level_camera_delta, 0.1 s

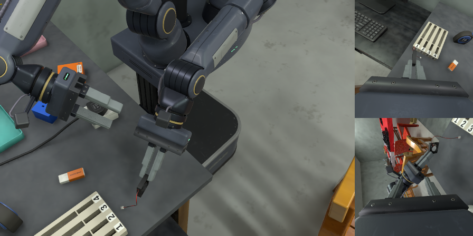R -135 546 423, 87 46 -17, -45 89 7, 58. L -63 664 352, -35 70 -62, -91 -9 41, 9. Camera 764, 0 80 61, 100 0 0

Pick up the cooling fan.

R510506498 L509474512498515510491
